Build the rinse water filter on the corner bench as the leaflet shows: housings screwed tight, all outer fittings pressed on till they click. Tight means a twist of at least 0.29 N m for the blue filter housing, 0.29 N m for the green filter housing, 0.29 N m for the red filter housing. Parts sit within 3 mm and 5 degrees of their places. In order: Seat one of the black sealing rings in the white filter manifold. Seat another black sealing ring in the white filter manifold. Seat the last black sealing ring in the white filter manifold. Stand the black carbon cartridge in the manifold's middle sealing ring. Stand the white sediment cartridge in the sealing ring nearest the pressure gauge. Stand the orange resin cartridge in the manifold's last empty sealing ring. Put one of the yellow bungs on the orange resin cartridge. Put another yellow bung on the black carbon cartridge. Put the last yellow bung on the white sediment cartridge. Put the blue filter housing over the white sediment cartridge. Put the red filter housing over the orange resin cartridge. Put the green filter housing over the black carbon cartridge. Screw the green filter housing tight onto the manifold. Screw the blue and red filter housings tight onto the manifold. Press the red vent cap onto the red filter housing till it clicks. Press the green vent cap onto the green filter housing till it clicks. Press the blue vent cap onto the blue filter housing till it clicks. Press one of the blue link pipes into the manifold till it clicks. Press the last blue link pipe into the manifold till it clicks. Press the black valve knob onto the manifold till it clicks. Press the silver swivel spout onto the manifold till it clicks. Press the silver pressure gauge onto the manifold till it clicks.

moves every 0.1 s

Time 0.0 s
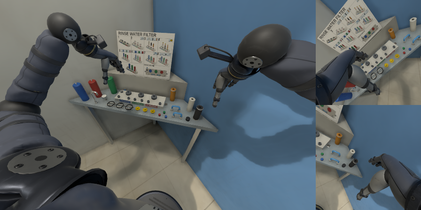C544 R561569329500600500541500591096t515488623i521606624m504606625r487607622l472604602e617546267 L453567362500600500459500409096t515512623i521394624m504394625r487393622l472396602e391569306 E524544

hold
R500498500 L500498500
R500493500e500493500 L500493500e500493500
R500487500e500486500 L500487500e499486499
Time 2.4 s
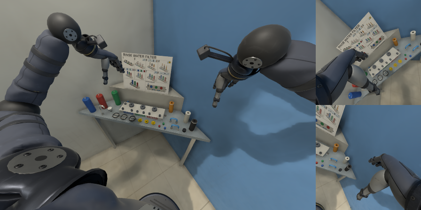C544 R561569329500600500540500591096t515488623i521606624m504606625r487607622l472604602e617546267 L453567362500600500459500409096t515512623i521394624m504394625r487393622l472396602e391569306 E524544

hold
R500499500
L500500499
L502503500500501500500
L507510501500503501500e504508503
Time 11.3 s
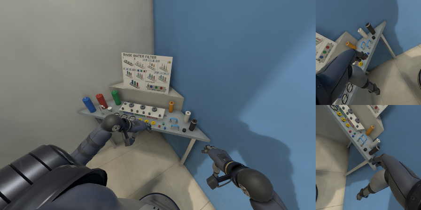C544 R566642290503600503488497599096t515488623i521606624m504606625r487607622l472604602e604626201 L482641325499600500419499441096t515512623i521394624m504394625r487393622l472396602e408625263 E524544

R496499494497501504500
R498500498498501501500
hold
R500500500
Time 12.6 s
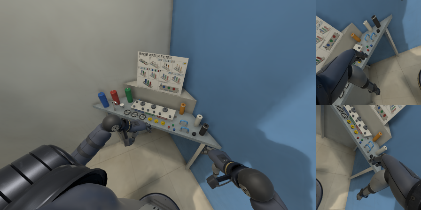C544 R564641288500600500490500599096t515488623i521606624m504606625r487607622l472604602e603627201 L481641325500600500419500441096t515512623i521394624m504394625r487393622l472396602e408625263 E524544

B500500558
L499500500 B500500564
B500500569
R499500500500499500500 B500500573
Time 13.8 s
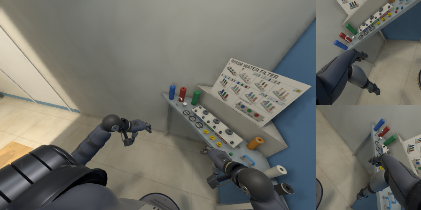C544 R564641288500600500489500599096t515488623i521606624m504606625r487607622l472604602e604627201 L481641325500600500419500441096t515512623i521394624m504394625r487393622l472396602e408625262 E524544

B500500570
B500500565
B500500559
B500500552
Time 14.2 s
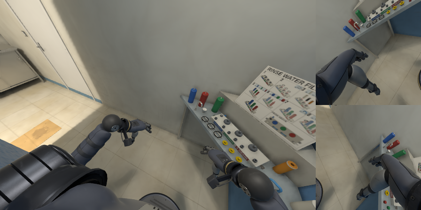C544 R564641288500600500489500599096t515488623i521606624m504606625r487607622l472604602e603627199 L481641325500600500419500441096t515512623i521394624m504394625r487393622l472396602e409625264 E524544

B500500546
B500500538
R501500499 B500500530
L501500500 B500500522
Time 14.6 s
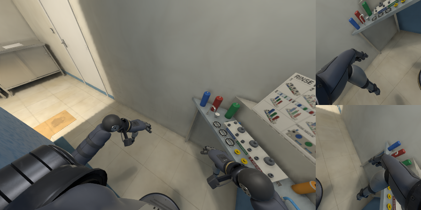C544 R564641288500600500489500599096t515488623i521606624m504606625r487607622l472604602e604627200 L481641325500600500419500441096t515512623i521394624m504394625r487393622l472396602e408625263 E524544

B500500513
R501500499500501500500 L501499500 B501500505
B506500500
L501500500 B515500499
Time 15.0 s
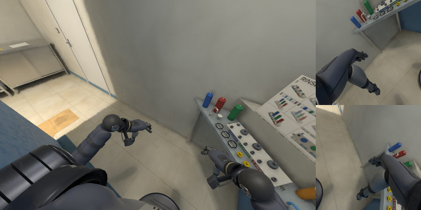C544 R565641288500600500490500599096t515488623i521606624m504606625r487607622l472604602e604627201 L482641325500600500419500441096t515512623i521394624m504394625r487393622l472396602e408625263 E524544

B526500499
B536500500
B545500500
B552500500
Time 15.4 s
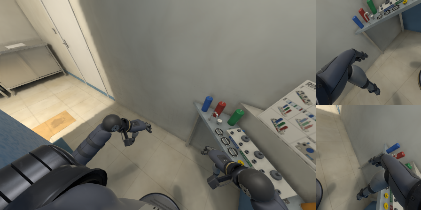C544 R564641288500600500490500599096t515488623i521606624m504606625r487607622l472604602e602627198 L482641325500600500419500441096t515512623i521394624m504394625r487393622l472396602e407625260 E524544

B557500500
B562500501
B565500501
B567500501
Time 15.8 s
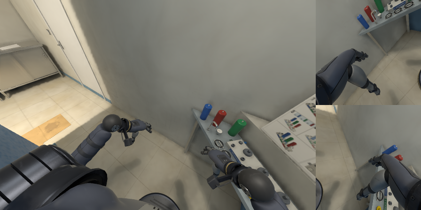C544 R564641288500600500490500599096t515488623i521606624m504606625r487607622l472604602e604627201 L482641325500600500419500441096t515512623i521394624m504394625r487393622l472396602e408625263 E524544

B566500500
B564500500
B560500500
B555500501
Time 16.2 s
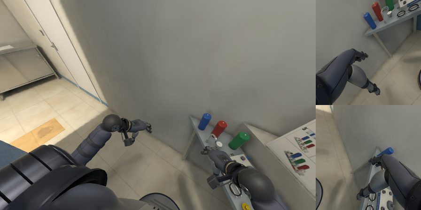C544 R564641288500600500490500599096t515488623i521606624m504606625r487607622l472604602e602627198 L481641325500600500419500441096t515512623i521394624m504394625r487393622l472396602e407625260 E524544

B548500501
B540500500
B531500500
B521500500
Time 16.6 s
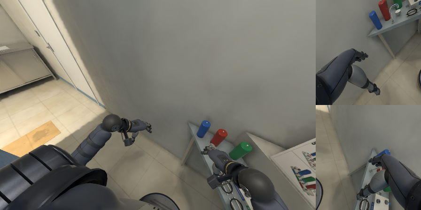C545 R564641287500600499490501599096t515488623i521606624m504606625r487607622l472604602e603627200 L481642325500600499419500441096t515512623i521394624m504394625r487393622l472396602e408625262 E524544

B510500500
B503500497
B500500490
B499500480
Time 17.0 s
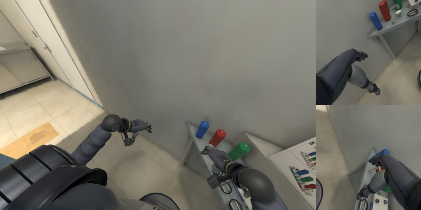C544 R565641288500600500490500599096t515488623i521606624m504606625r487607622l472604602e604627202 L482641325500600500419500441096t515512623i521394624m504394625r487393622l472396602e408625263 E524544

B499500470
L502500501 B500500461
B500500452
L501500500 B500500444
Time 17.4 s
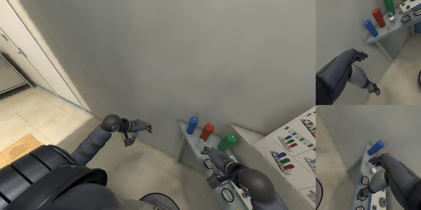C544 R564641288500600500490500599096t515488623i521606624m504606625r487607622l472604602e604627203 L482641325500600500419500441096t515512623i521394624m504394625r487393622l472396602e407625261 E524544

B500500438
R501500499 B500500433
B500500428
L501500500500501500500 B500500424
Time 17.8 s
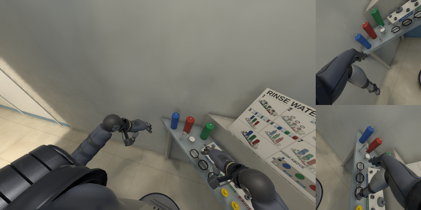C544 R565641288500600500490500599096t515488623i521606624m504606625r487607622l472604602e604627201 L482641325500600500419500441096t515512623i521394624m504394625r487393622l472396602e408625263 E524544

B500500421
R500500499 B500500420
B500500421
B500500422
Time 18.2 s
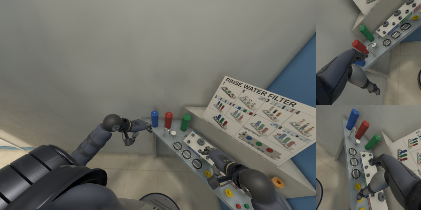C544 R565641288500600500490500599096t515488623i521606624m504606625r487607622l472604602e604627204 L482641325500600500419500441096t515512623i521394624m504394625r487393622l472396602e407625261 E524544

B500500424
B500500428
B500500434
B500500440
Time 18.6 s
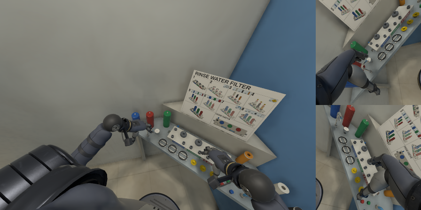C544 R565641288500600500490500599096t515488623i521606624m504606625r487607622l472604602e604627200 L482641325500600500419500441096t515512623i521394624m504394625r487393622l472396602e408625263 E524544

B500500447
B500500455
R499500501 L499500500 B500500463
B500500472
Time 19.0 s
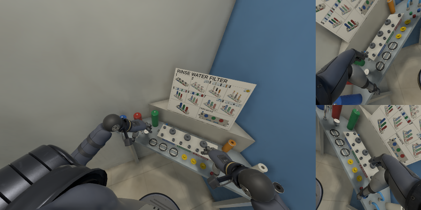C544 R564641288500600500490500599096t515488623i521606624m504606625r487607622l472604602e604627202 L482641325500600500419500441096t515512623i521394624m504394625r487393622l472396602e408625262 E524544

L499500500 B500500482
L498500500500499500500 B500500492
hold
hold
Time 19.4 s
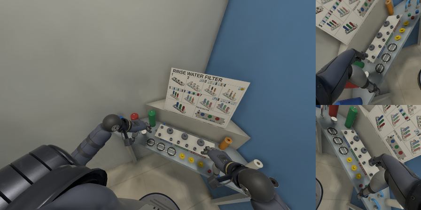C544 R564641288500600500490500599096t515488623i521606624m504606625r487607622l472604602e604627201 L481641325500600500419500441096t515512623i521394624m504394625r487393622l472396602e408625263 E524544

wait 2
E499500
E486506
E459518
E431531
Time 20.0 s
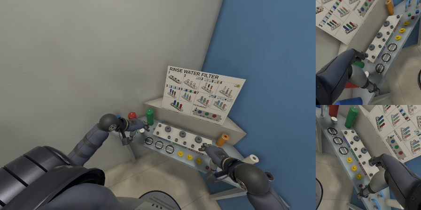C546 R561641292500600500484500599096t515488623i521606624m504606625r487607622l472604602e605626207 L476641324500600500423500436096t515512623i521394624m504394625r487393622l472396602e406625257 E521546

E415538
E422535
E448523
hold
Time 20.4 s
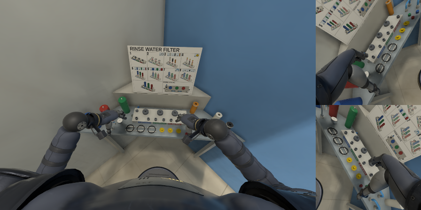C554 R538638307500600500453500588096t515488623i521606624m504606625r487607622l472604602e607623241 L447638311500600500448500415096t515512623i521394624m504394625r487393622l472396602e402622225 E502554

hold
hold
hold
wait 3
Li499500500m500507500r500502500
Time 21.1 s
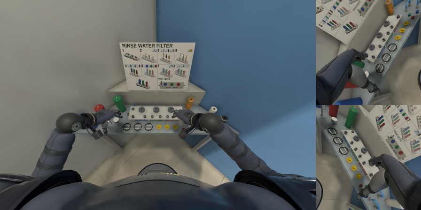C555 R535637309500600500450500587096t515488623i521606624m504606625r487607622l472604602e606623245 L444638309500600500451500413096t515512623i521394624m504394625r487393622l472396602e402621222 E500555

Li497500500m500533494r500520501l501508504
Li495500500m501555473r501552487l503537506
Li495500500m502551457r502562457l507561486
Lm502527461r502541447l506553460
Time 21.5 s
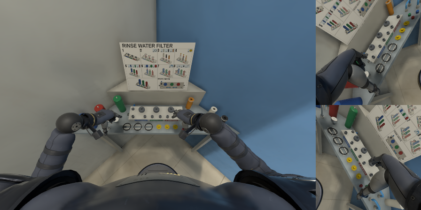C555 R535637309500600500450500587096t515488623i521606624m504606625r487607622l472604602e606623245 L444638309500600500451500413073t515512623i516395624m505453591r489456594l476449600e402621222 E500555

Lr502514461l505526456
Lm500503492r501501488l501504474
Lm500501494r500500498l500500492
Lm500500496r500500498
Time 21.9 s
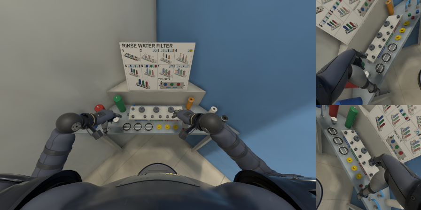C555 R535637309500600500450500587096t515488623i521606624m504606625r487607622l472604602e606623245 L444638309500600500451500413072t515512623i515395624m506457575r490460569l479461564e402621222 E500555

Lr500500498l500500498
Lr500500498
Lr500500498l500500498
Ll500500498
hold
Lt500498500i500504501
R507498501 L503505502500501500500t500490502i500516502
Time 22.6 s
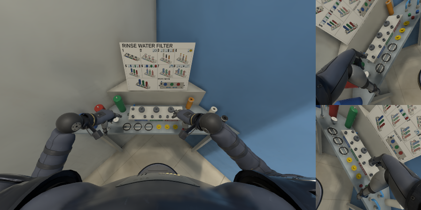C555 R535637309500600500450500587096t515488623i521606624m504606625r487607622l472604602e606623245 L444638309500600500451500413071t515512623i515396624m506456574r490460566l479461560e402621222 E500555

R516495503500499500500 L508511505500503500500t500487501i500517501
R528493506500498500500 L514519509500505500500t500485501
R540490508500498500500 L519527514500506500500t500489501i500506501m500500499r500500499l500499499
R548488509500498500500 L523533517500507500500t499500500i500501500m500500499r500499500
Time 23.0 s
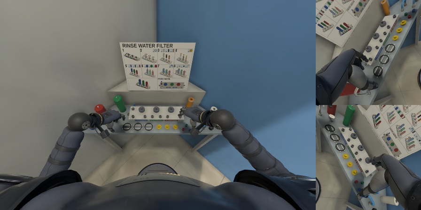C555 R544635311500600500448500586096t515488623i521606624m504606625r487607622l472604602e617615243 L448644312500600500446500416048t515497625i515412625m506456574r490460566l479461560e405624225 E500555

R551487509500497500500 L526536518500508500500t500496500i500505500
R552487506500497500500e535458478 L526538518501509500500t501480498i501520498m500500498r500500499l501500498
R552486502500497500500e529458474 L526538518501509500500t500502500i500498500m500500499r500501500l501500500
R552486497e522461470 L524536517501509500500t500501499i500496500m500500501r500500501
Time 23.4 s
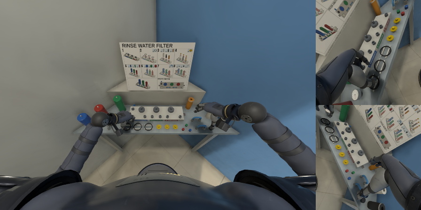C555 R569628314500600500444500583096t515488623i521606624m504606625r487607622l472604602e632597233 L461662321500600499434499425029t515485625i515425625m506456572r490460565l479461558e412628233 E500555

R551485494500498500500e512473468 L521533515501509500500t500510500i500487500r500500501
R551486490500497500500e500491467 L515528511i500495500
R551486487500497500500 L509521506500502500500
R548487484499498500500 L504513502
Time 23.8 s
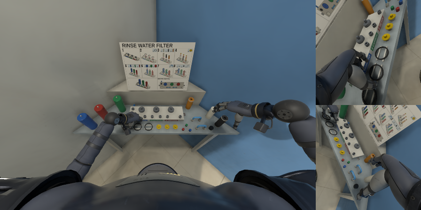C555 R589623311500600501441499581096t515488623i521606624m504606625r487607622l472604602e633591218 L468674326500600499428499430045t515494625i515413625m506456574r490460566l479461559e417630239 E500555

R544488484499498499500
R536491487499498499500
R526494491
R515497495
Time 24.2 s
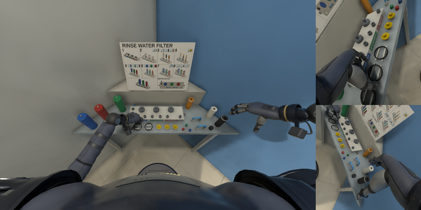C555 R608617304500600501439499579096t515488623i521606624m504606625r487607622l472604602e631593212 L468676326500600500428500431045t515495625i515412626m506456574r490460566l479461559e417631239 E500555

hold
hold
L499508500
R499500501500499500500 L499516499501500499500
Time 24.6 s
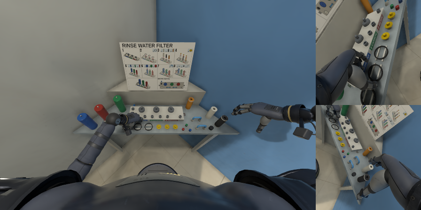C555 R609617304500600500439500579096t515488623i521606624m504606625r487607622l472604602e630593212 L468676326500600500428500431045t515495625i515412626m506456574r490460566l479461559e418631239 E500555

L500518499
R500500500 L500514500
L500508500
hold
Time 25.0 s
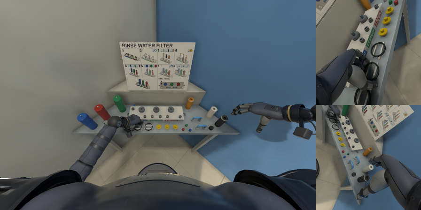C555 R609617304500600500438500579096t515488623i521606624m504606625r487607622l472604602e631593212 L468683326500600501428501431045t515495625i515412626m506456574r490460566l479461559e418631238 E500555

hold
Lt500496500i500503500
Li500504500
Lt500496500i500504500
Lt500497500i500504500
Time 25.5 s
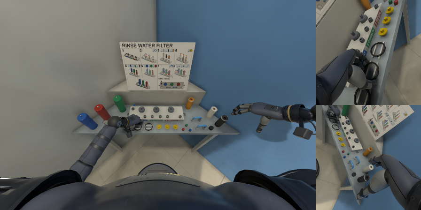C555 R609617304500600500438500579096t515488623i521606624m504606625r487607622l472604602e631593212 L468683326500600501428501431039t515491625i515417626m506456574r490460566l479461559e418631238 E500555

R500500500 Lt500497500i500504500
Lt500497500
Lt500499500i500501500m500500499r500500499
Ll500500499
Lt500498500i500502500m500500498r500500498
L500496500t500498500l500500498
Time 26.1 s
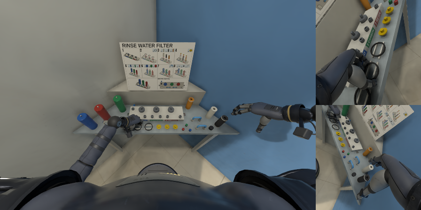C555 R609617304500600500438500579096t515488623i521606624m504606625r487607622l472604602e631593212 L468683326500600501428501431037t515489625i515419626m506456573r490460565l479460558e418631238 E500555

L500491500e502500499
L499489500t500498500m500500499
L500491500i500502500
L500495500r500499499
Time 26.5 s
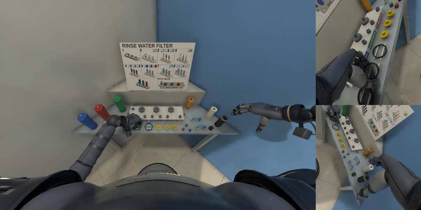C555 R609618304500600500438500579096t515488623i521606624m504606625r487607622l472604602e631593212 L468680326500600501428501431036t515489625i515419626m506456572r490460564l479460557e418631238 E500555

L500498500
Lt500498500i500502500
hold
L500498500
L500488500t500497500i500502500
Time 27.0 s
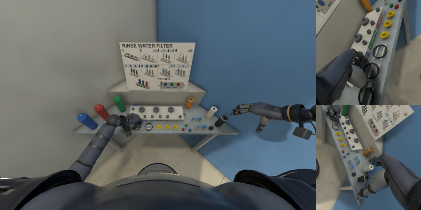C555 R609618304500600500438500579096t515488623i521606624m504606625r487607622l472604602e631593212 L468678326500600500428501431035t515488625i515421626m506456571r490459563l479460557e418631238 E500555

L501477502
L508469509
L518466518i500502500
L530478529
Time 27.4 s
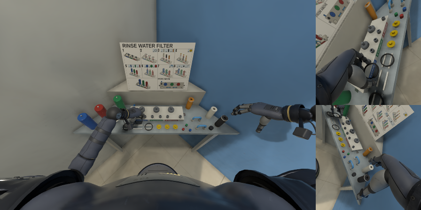C555 R609617304500600500438500579096t515488623i521606624m504606625r487607622l472604602e631593212 L473665332501600501428501431033t515486625i515422626m506456571r490459563l479460557e420631244 E500555

L539492537499500500500r500500501
L542498541m500500501l500500501
L542499541e527492547
L541500539t500498500e515483549
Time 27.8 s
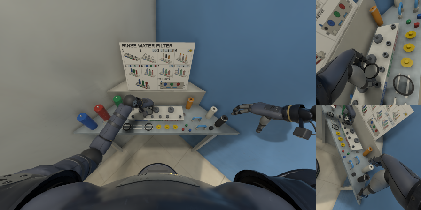C555 R609618304500600500438500579096t515488623i521606624m504606625r487607622l472604602e630593212 L492664349500600499428500431032t515486625i515422626m506456572r490459564l479460558e432630264 E500555

L536502535e509479547
L525506525e506482534
L514510515e503489520
L506507506e500495509
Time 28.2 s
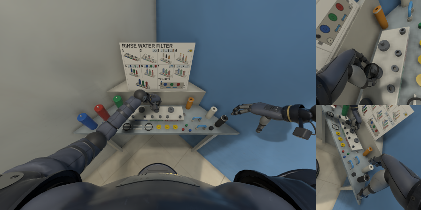C555 R609618304500600500438500579096t515488623i521606624m504606625r487607622l472604602e630593212 L502667359500600499428500431032t515486625i515422626m506456572r490459564l479460558e436622279 E500555

L501502501500500500500
hold
L500500500
R500500500 L501501500t500499500
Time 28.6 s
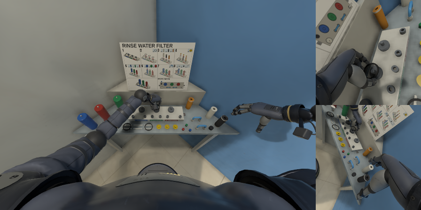C555 R609617304500600500438500579096t515488623i521606624m504606625r487607622l472604602e631593212 L502667359500600499428499431032t515486625i515422626m506456572r490459564l479460558e436622281 E500555

L501505500t500499500
L499510499t500501500i500499500
L499513499t500502500i500497500
L499513499t500504500i500496500
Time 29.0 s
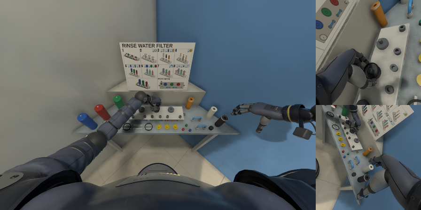C555 R609618304500600500438500579096t515488623i521606624m504606625r487607622l472604602e631593212 L502672359500600499428499431034t515487625i515420626m506456572r490459564l479460558e436622280 E500555

L500510500
L500507500t500501500i500498500r500500501
L500505500m500500501
L500504500l500500501
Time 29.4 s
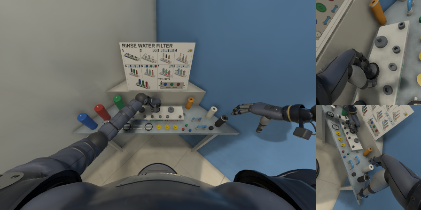C555 R609618304500600500438500579096t515488623i521606624m504606625r487607622l472604602e630593212 L502675359500600499428499431037t515489625i515418626m506456573r490459565l479460558e437623279 E500555

L500504500m500500501
L500503500t500504500i500496500
L499502500m500500501r500501501
hold
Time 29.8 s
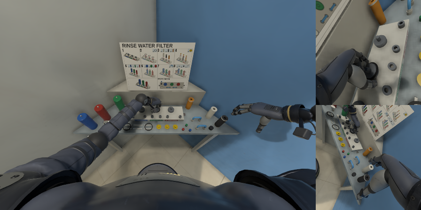C555 R609618304500600500438500579096t515488623i521606624m504606625r487607622l472604602e630593212 L502676359500600499428499431042t515492625i515414626m506456574r490460566l478460559e437623279 E500555

hold
hold
hold
hold
